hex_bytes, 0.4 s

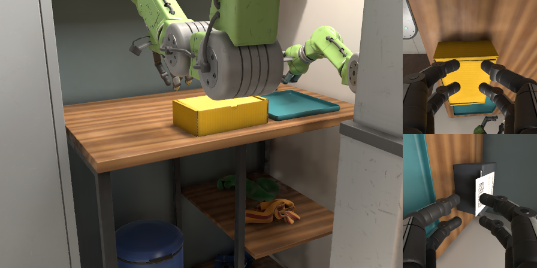R 259 294 1548, -41 48 77, -23 -87 43, 26, tips 19 -21 147, 18 21 147, -18 21 147, -18 -20 147. L -65 243 1172, 25 94 24, -49 -9 87, 28, tips 19 22 146, 18 -22 147, -18 -22 147, -18 22 146. Base. Camera 1183, 0 32 95, 100 1 0

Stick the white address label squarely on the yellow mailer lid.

8018318E072980C816E098008498068007C28068007BF801800841800800800800800800800C6D800800800800800800800800800800800800800800800
